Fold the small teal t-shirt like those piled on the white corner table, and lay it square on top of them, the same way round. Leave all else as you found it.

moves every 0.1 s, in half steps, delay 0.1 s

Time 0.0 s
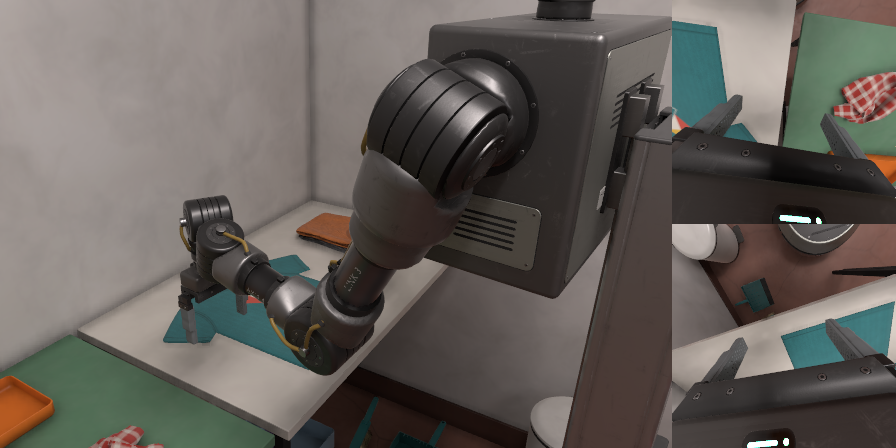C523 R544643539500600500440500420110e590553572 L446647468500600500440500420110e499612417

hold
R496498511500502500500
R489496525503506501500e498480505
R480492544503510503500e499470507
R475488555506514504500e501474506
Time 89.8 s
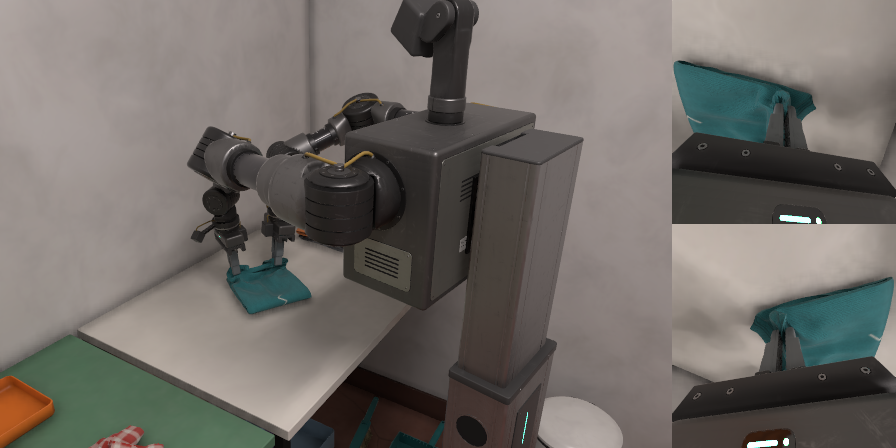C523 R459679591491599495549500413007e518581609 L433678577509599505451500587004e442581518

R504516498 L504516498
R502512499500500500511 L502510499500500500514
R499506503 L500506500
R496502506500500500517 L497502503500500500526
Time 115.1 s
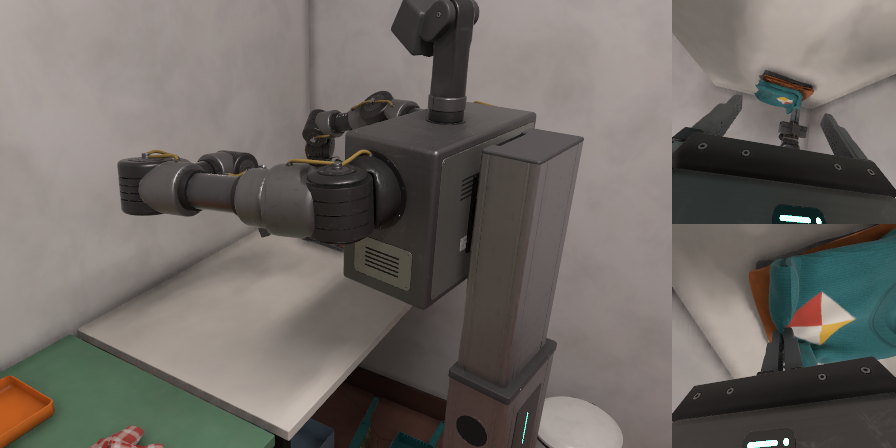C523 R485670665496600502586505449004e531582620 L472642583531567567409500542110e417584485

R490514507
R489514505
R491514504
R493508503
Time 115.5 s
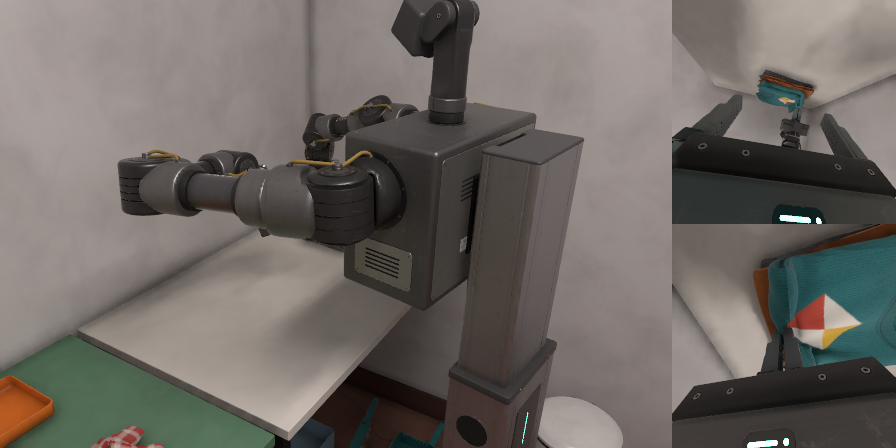C523 R484672666494600503586507449004e529585619 L472641583531567567409500542110e417583485

hold
hold
hold
hold
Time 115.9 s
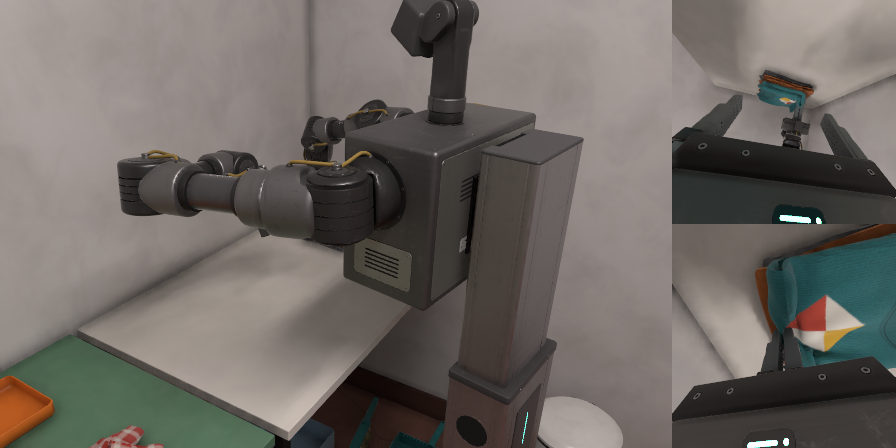C523 R483673667494600503586507449004e527586617 L472641583531567567409500542110e417583485

R496502502501500502512
R493502503503500503524
R490500507504500505500
R486500508506500508525
R486498508504500509500
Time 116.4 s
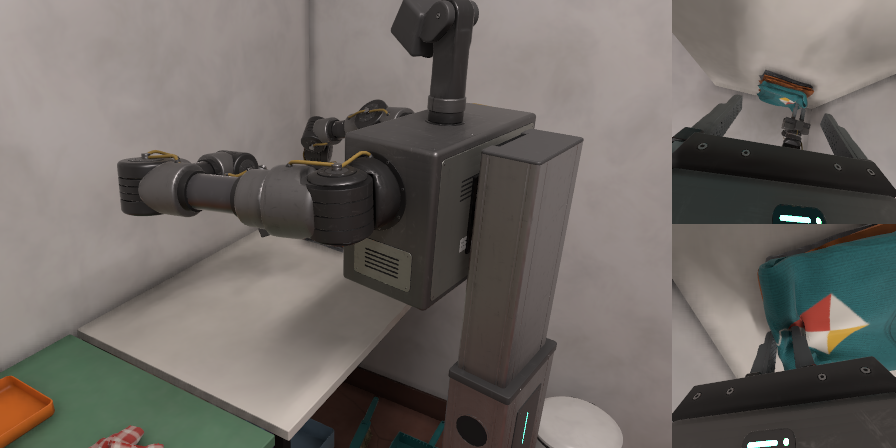C523 R482674667493600504586509449022e528586617 L472641583531567567409500542110e417583485

R486498508505500511510
R486496508504500509500
R486496508507500510500
R484494509506500508500
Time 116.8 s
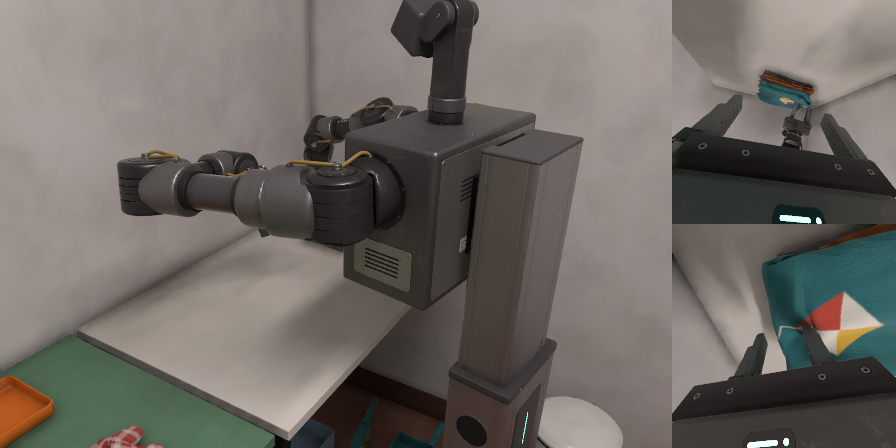C523 R479673669486599508585516449050e531585620 L472641583531567567409500542110e417583485

R483494510507500510500
R483492510506500508500
R484488509505500511500
R486482508504500509500
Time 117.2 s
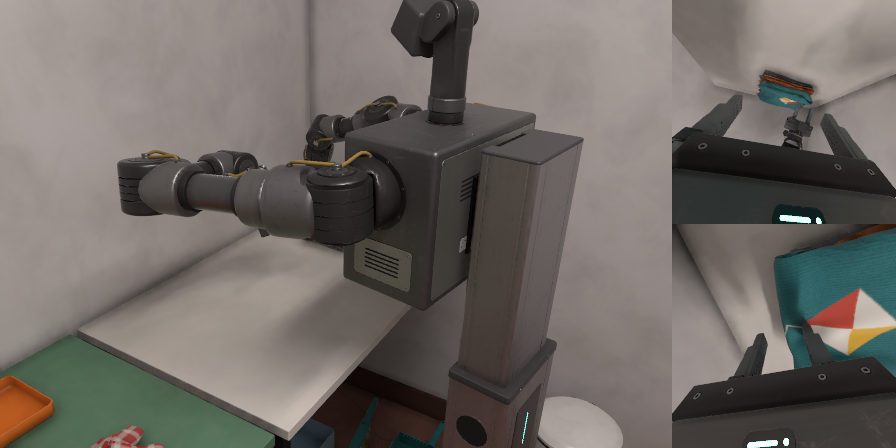C523 R476672671480597512584523450050e534585622 L472641583531567567409500542110e417583485

R488476508
R492470506
R495464502
R502456499
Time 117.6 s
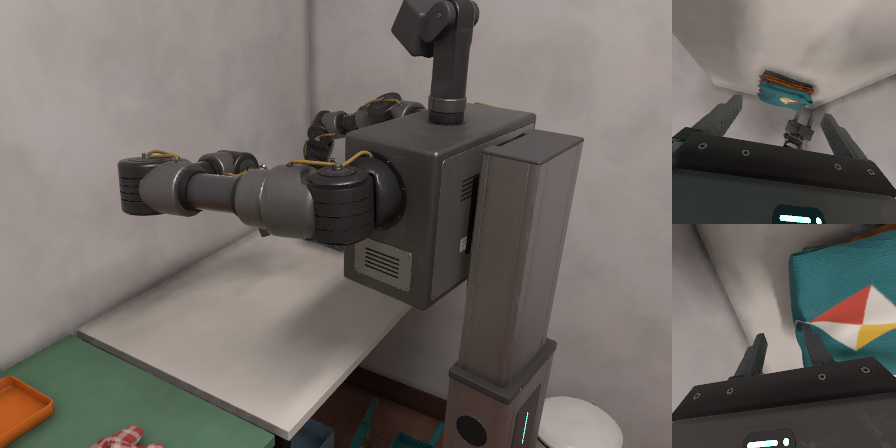C523 R474668672476596514583527451050e535582623 L472641583531567567409500542110e417583485

R507450497
R514446492
R519448489499500498500
R524452485498500495500
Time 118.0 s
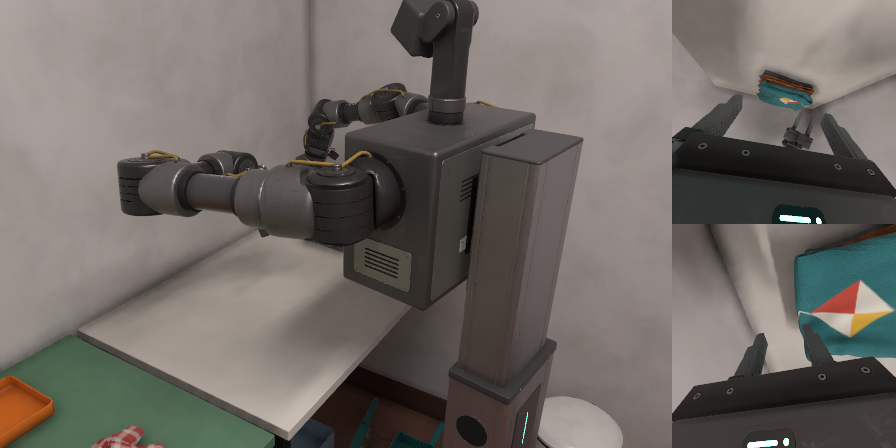C523 R474659672477596514583527451050e539575626 L472641583531567567409500542110e417583485

R524458485
R517474488
hold
hold
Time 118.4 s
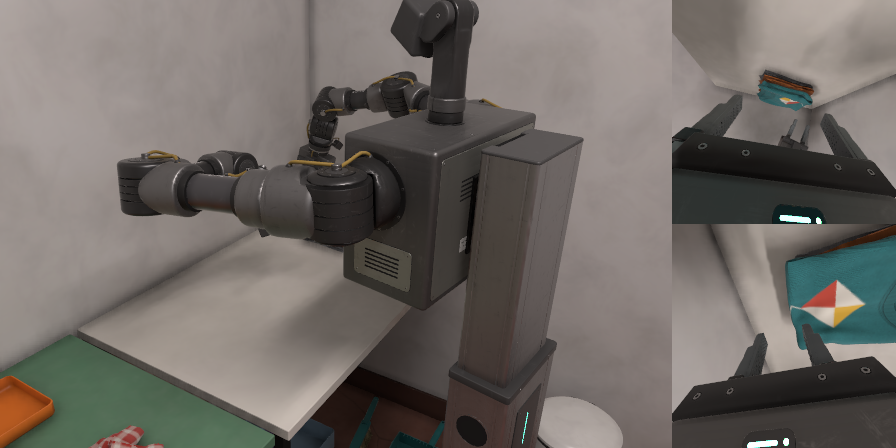C523 R478652669479597513583525450050e544569628 L472641583531567567409500542110e417583485

R500500500
hold
R499500498499504498540
R502500499497512499540
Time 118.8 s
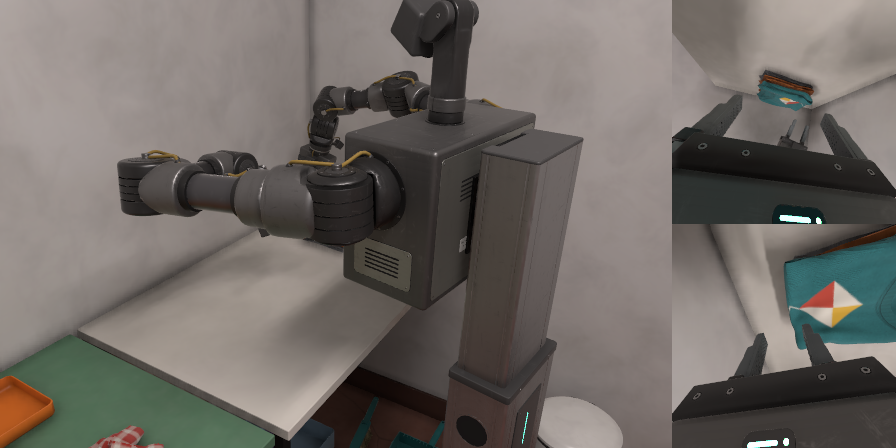C523 R479652669479597513583525450050e544569628 L472641583531567567409500542110e417583485

R501504497497520499540
R501504497497524499540
R501504497499526498536
R504504498499526498500
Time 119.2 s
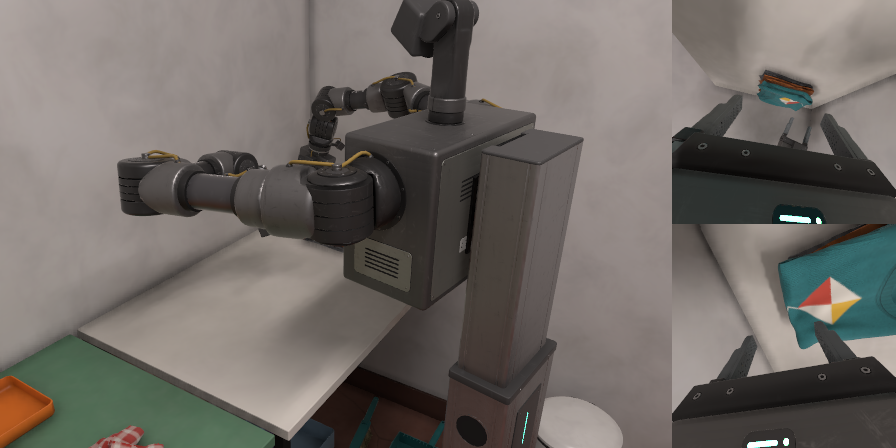C523 R479652669481597513578523441088e543570628 L472641583531567567409500542110e417583485

R504506498499528498500
R504506498497528499500
R504506498497530499500
R503506497497530497500
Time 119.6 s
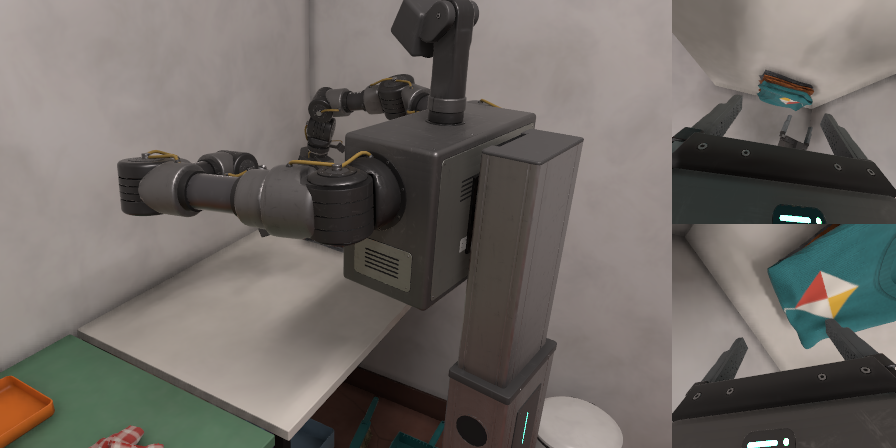C523 R479653669484598516566522428110e541571627 L472641583531567567409500542110e417583485

R503508497497532497500
R503506497499532498500
R504508498499534498500
R504508498499534498500
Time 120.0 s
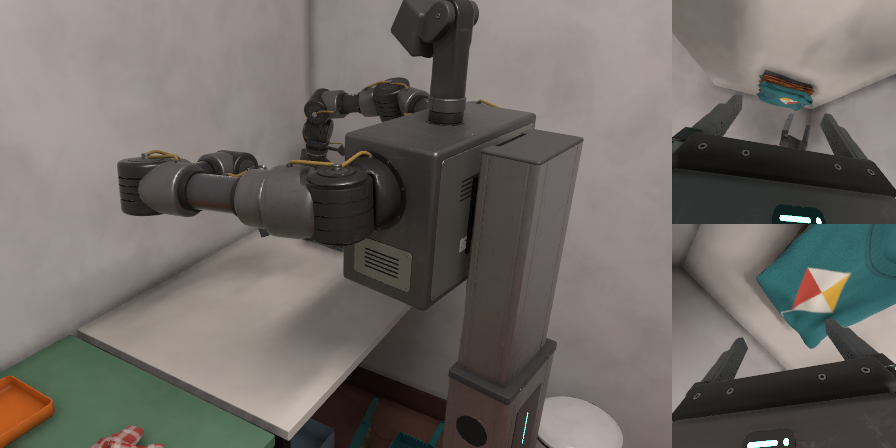C523 R480654668489598516552520417110e538573625 L472641583531567567409500542110e417583485

R504510498497534497500
R504508498497534497500
R501508497496534500500
R501508497495534504500
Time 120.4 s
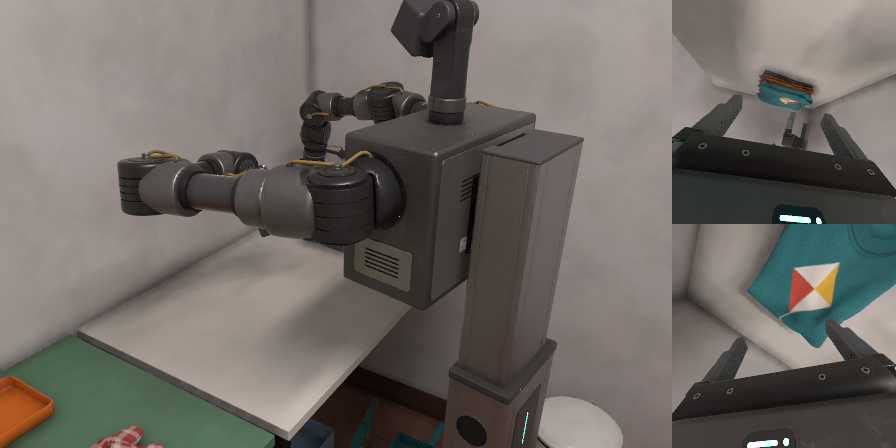C523 R481656668494598517530518406110e533575622 L472641583531567567409500542110e417583485

R503510497494534507500
R504510500494534507500
R502510499493534508500
R499510498493532508500
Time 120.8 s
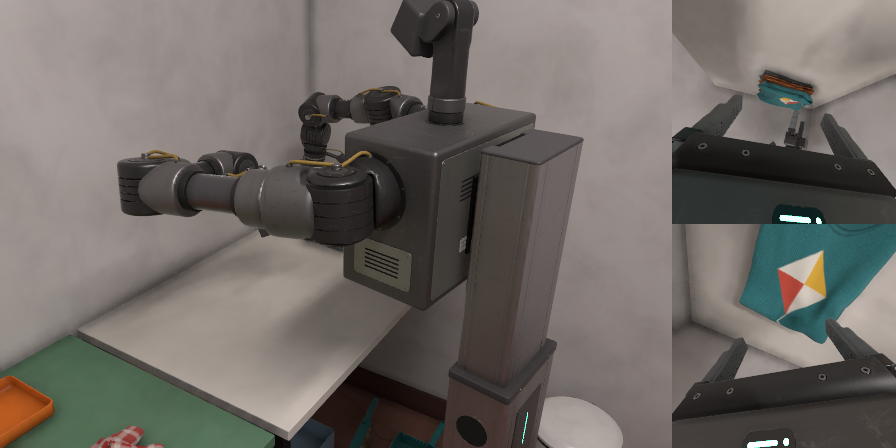C523 R481658667495599515511515402110e532578621 L472641583531567567409500542110e417583485

R499510498494532507500
R502510499494530505500e498504496
R502510499494530505500e499500498
R502508499494530507500
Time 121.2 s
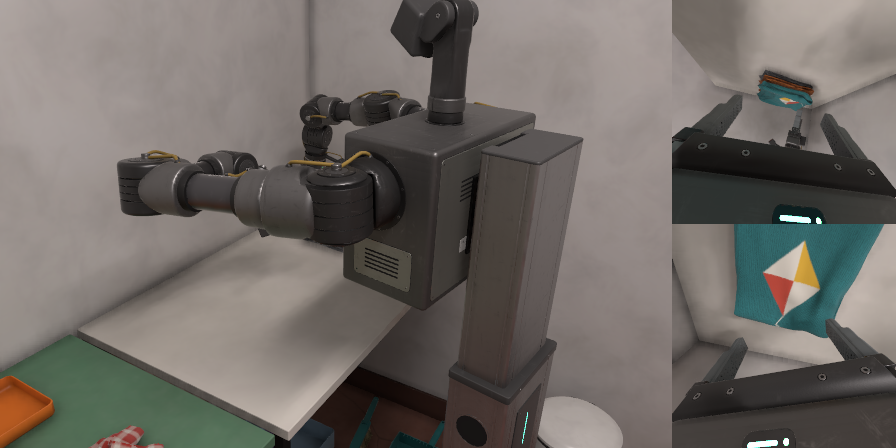C523 R481660667493599511486510402110e531580621 L472641583531567567409500542110e417583485

R500508500494528507500
R501510502494528507500
R500510500494526505500
R500510500495526504500
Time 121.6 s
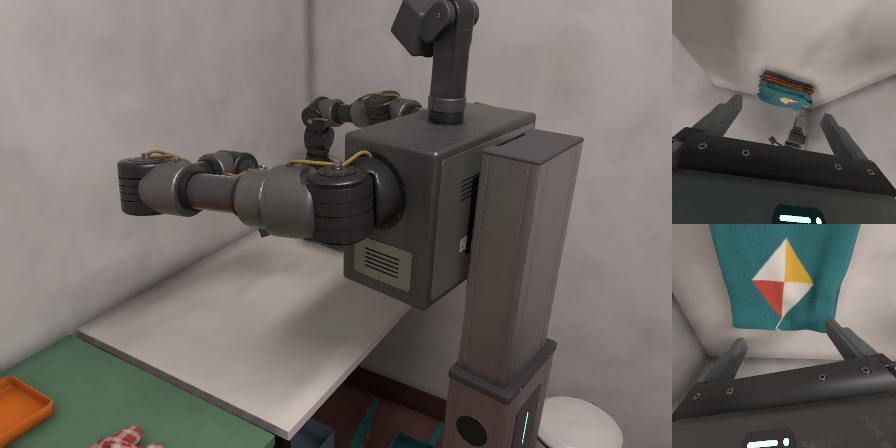C523 R481662667491599509467505406110e532581621 L472641583531567567409500542110e417583485

R500508500495524504500
R501508502496522506500
R500510500496516506500
R503518501
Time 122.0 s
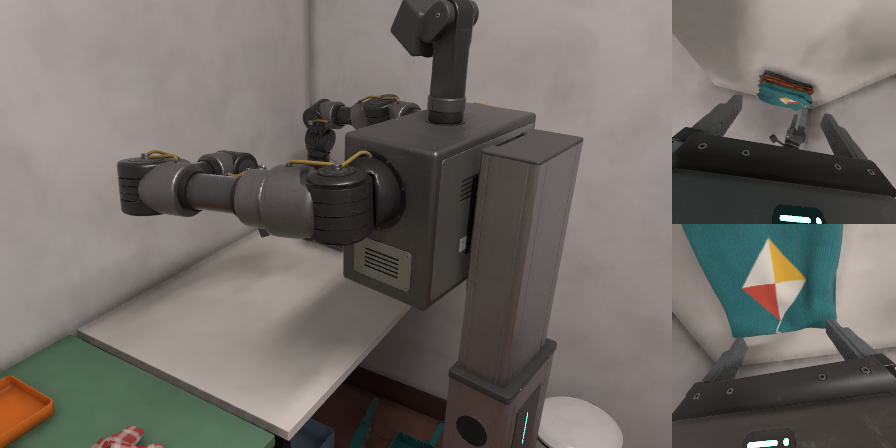C523 R481663667489599508454502411110e532582621 L472641583531567567409500542110e417583485

R500524500
R498524501
R496522500
R498522501
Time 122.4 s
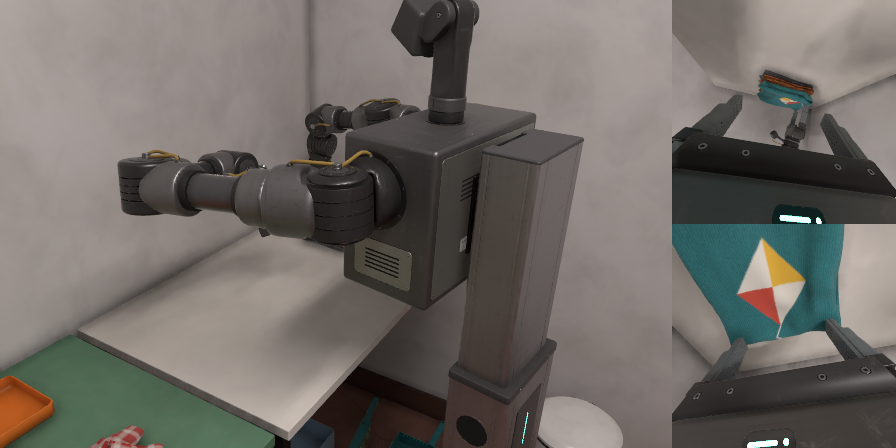C523 R481667668488599507449499414110e532585621 L472641583531567567409500542110e417583485

R498522501500502500500
R496520502
R495516502
R493516503
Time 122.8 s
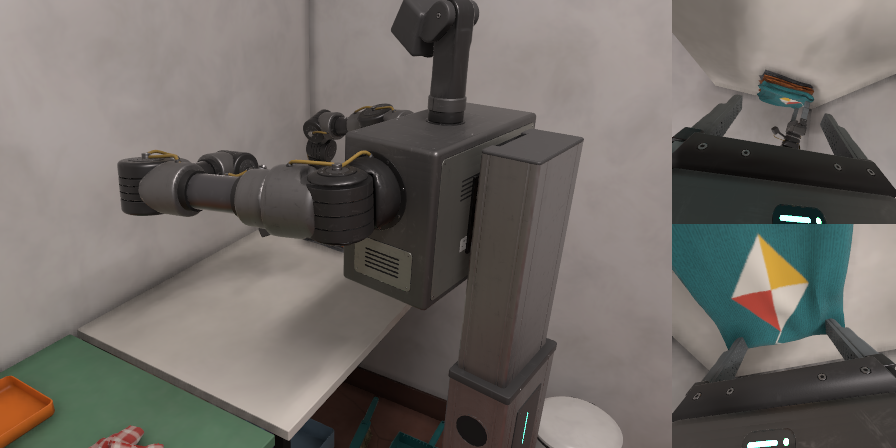C523 R481672668488599507448499414110e528589617 L472641583531567567409500542110e417583485

R495516502
R497514503
R497512503
R496510502
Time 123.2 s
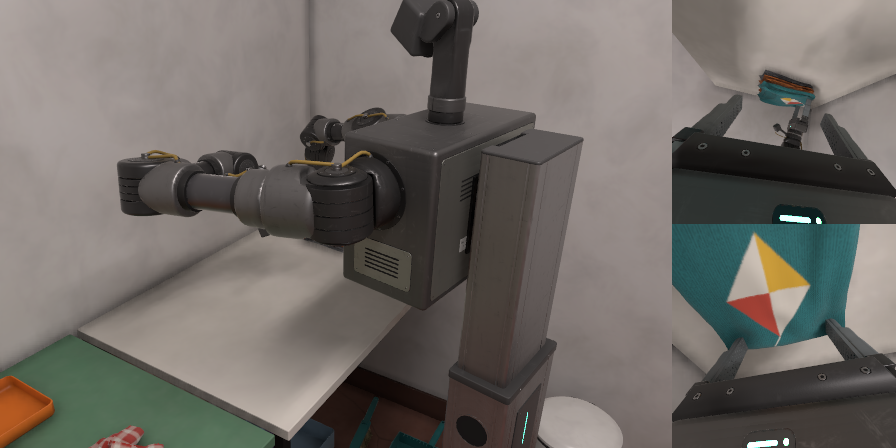C523 R480674668488599507448499414110e525591614 L472641583531567567409500542110e417583485

R498510501
R498508501
hold
R500506500
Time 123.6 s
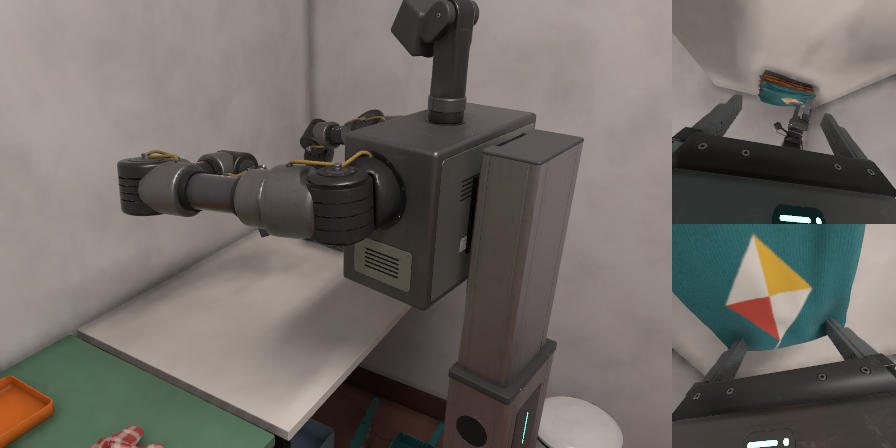C523 R480676669488599507448500414110e525592614 L472641583531567567409500542110e417583485

hold
hold
hold
R498500501
R500496500
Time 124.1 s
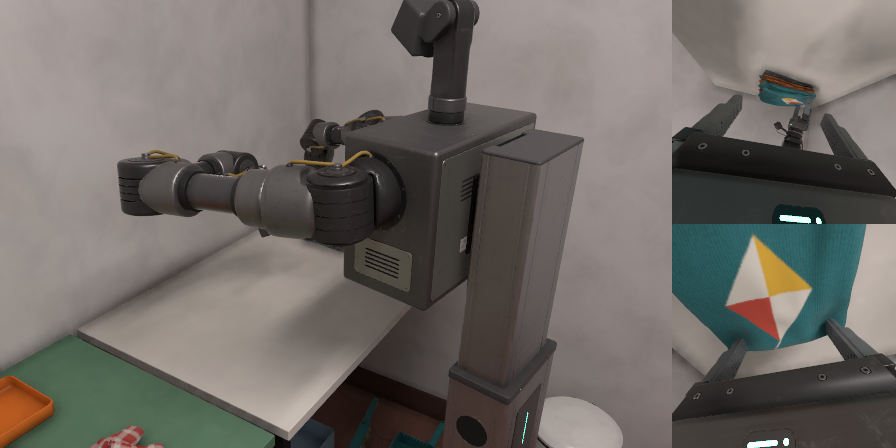C523 R480676669488599507448500414110e525593614 L472641583531567567409500542110e417583485

R500488500
R500482500e510480513
R500472500e519468522
R502466499e521464523
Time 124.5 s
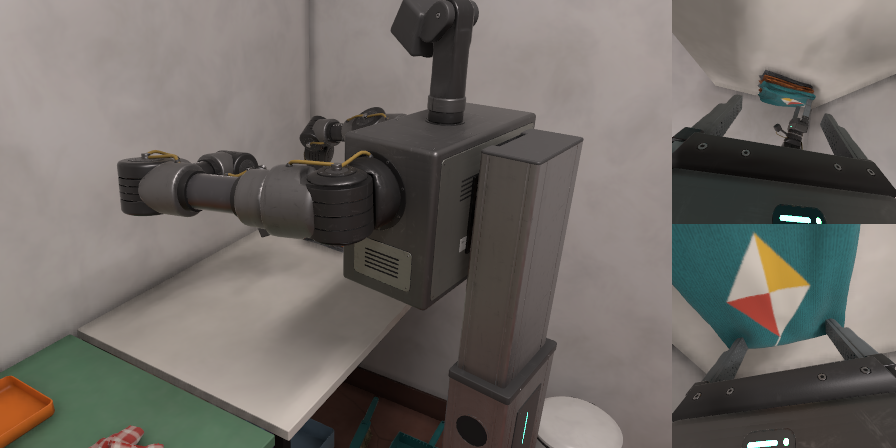C523 R479674669488599507448500414110e525591615 L472641583531567567409500542110e417583485

R502460499e519464522
R501460497e517466519
R505456498
R510452493
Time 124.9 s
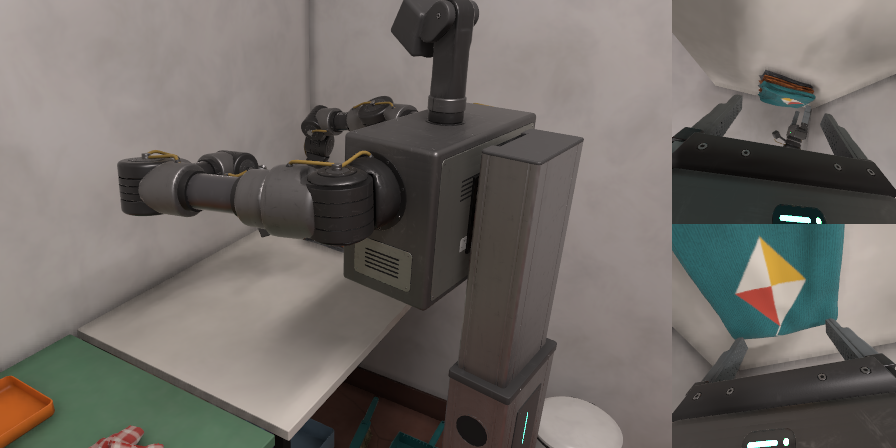C523 R480666668488599507448500414110e529584619 L472641583531567567409500542110e417583485

R520444491
R527442486
R535442480
R538442476e573450535
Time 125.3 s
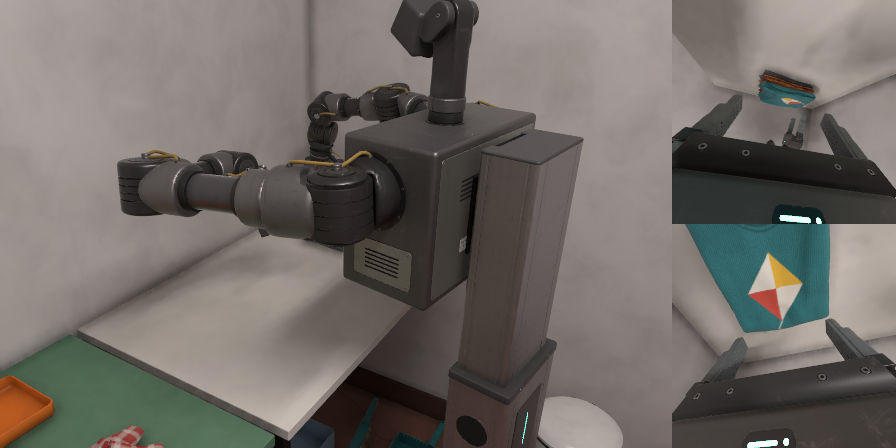C523 R483656667488599507448500414110e539576626 L472641583531567567409500542110e417583485

R541448475e570446530
R545454473499500498500e565442521
R546460470e558454517
R547464468498498496500e551456512
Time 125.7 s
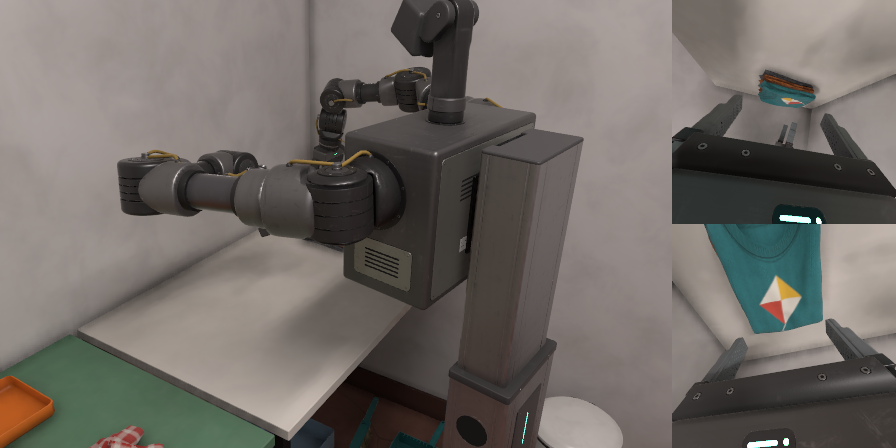C523 R491647662488599508448500414110e552566632 L472641583531567567409500542110e417583485

R550466469496500495500e548460509
R551468466496500495500e547464507
R552468465496500495500e551462506
R552470463e550464504
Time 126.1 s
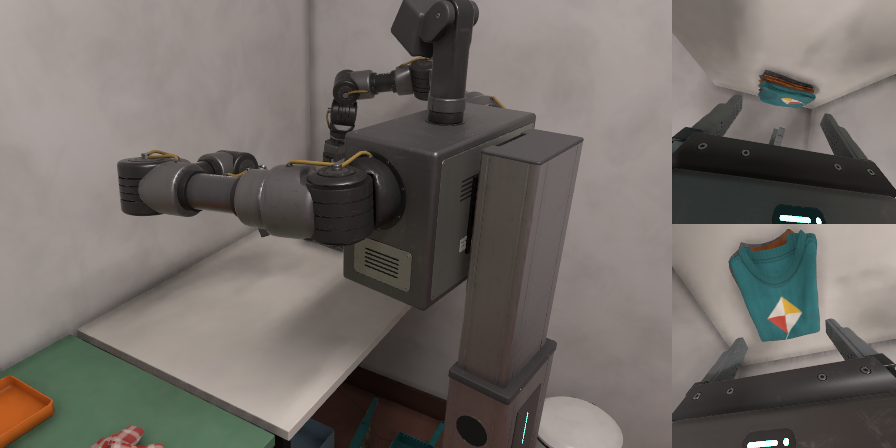C523 R500640656490599506449500414110e562558634 L472641583531567567409500542110e417583485

R554474464496500495500e549466502
R554476464e549472502
R554480464498500495500e546470499
R552480463498500496500e550476499
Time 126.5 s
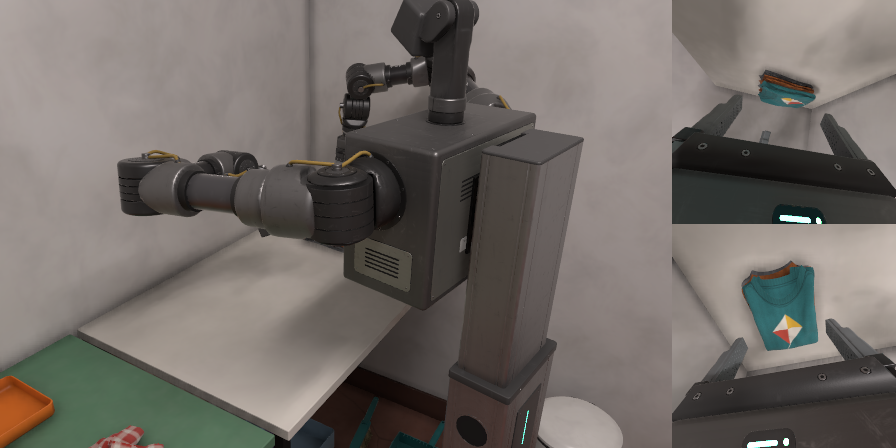C523 R510635649492600504449500414110e572552634 L472641583531567567409500542110e417583485

R552484463498500495500e546484499
R549486467e544490500
R547492468497500497500
R544494471497500497500
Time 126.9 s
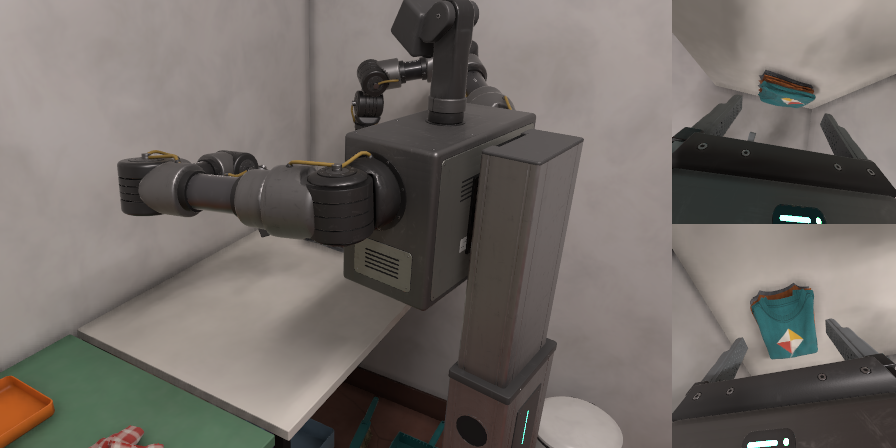C523 R520632643495600504449500414110e581549634 L472641583531567567409500542110e417583485

R539496474e531490497
R533494476e525480493
R529496478499500498500
R524498480
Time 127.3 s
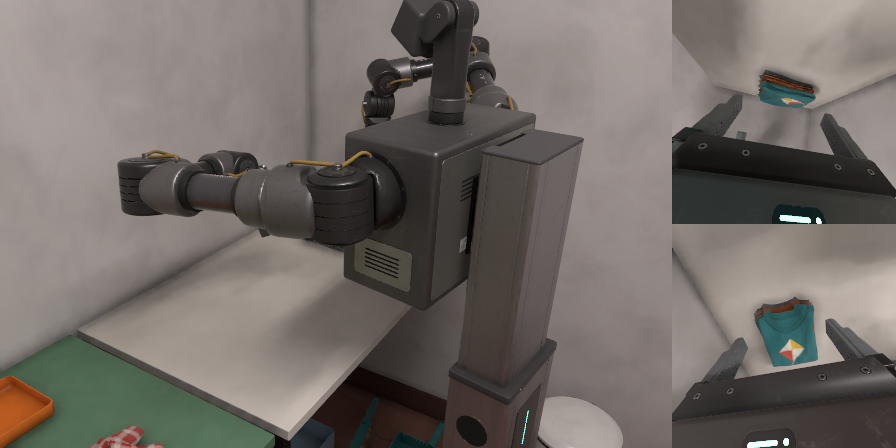C523 R527632638496600503449500414110e588547634 L472641583531567567409500542110e417583485

R520500486499500498500
R514500492
hold
hold
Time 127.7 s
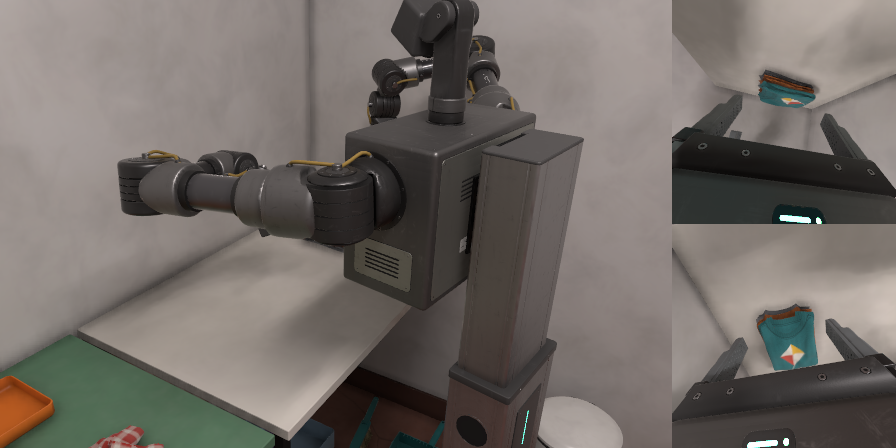C523 R531632635497600502449500414110e591546634 L472641583531567567409500542110e417583485

hold
hold
hold
hold
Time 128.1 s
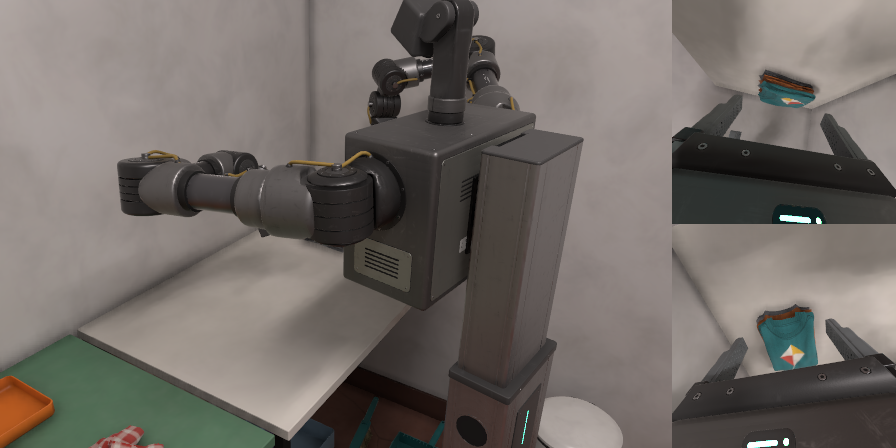C523 R531631635497600502449500414110e592546634 L472641583531567567409500542110e417583485

hold
hold
hold
hold
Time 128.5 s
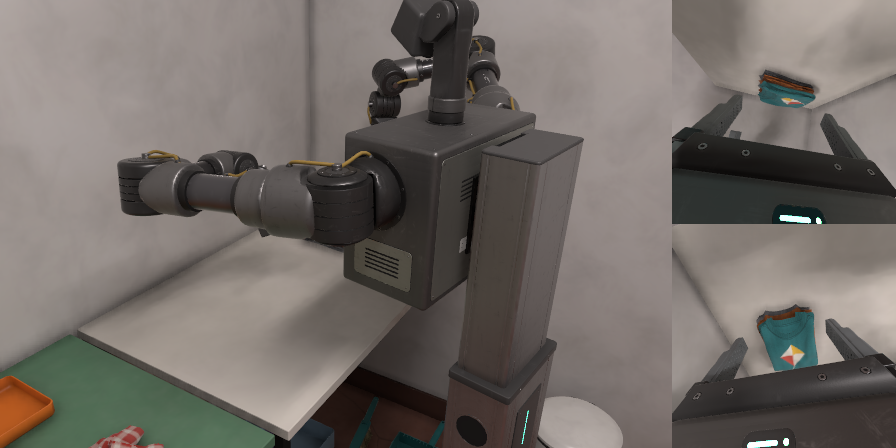C523 R531631635497600502449500414110e592546634 L472641583531567567409500542110e417583485

done
